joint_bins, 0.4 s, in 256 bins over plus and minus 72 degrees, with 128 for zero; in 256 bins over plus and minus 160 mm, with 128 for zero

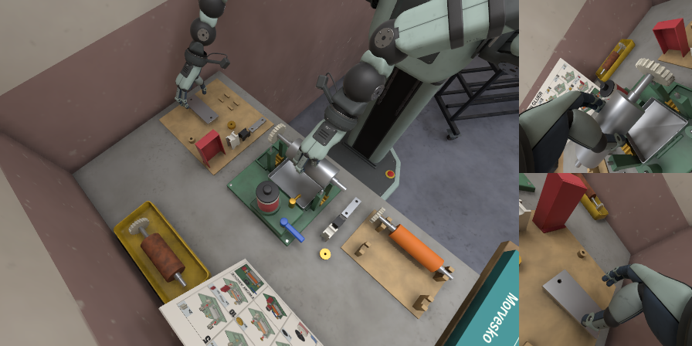R joints 135 38 -5 94 0 -2 -39, 558 -416 75, 1 -1 -100, 100 0 1, 63, tips 13 1 104, 20 77 105, 5 78 105, -9 34 55. L joints 140 1 46 107 45 -1 12, 516 21 181, 0 0 -100, -100 0 0, 47, tips 13 -11 105, 20 -70 106, 6 -70 105, -8 -36 47. Torso joints 694. Base. Camera 779 166 715, -26 -34 -90, -72 69 -5

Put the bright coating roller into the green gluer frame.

128 128 128 128 128 128 128 201 128 128 128 128 128 128 128 128 128 128 128 128 120 120 127 125 128 134 134 102 127 128 128 128 128 128 128 128 128 128 128 128 128 128 128 128
